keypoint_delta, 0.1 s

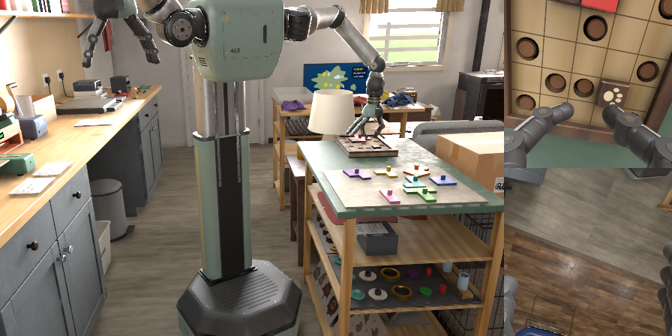R -298 72 975, 0 100 0, 86 0 50, 126, tips 0 -75 145, 23 74 147, 0 74 147, -23 74 147. L 531 499 1848, -1 100 0, 99 1 15, 25, tips 0 22 145, 23 -103 129, 0 -21 146, -23 -102 129. Base. Camera 1365, -1 33 94, 100 2 0

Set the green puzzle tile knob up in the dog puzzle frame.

R500499500 L506499432503500509498500490t500500500i500500500m500500500r500500500 B500500500
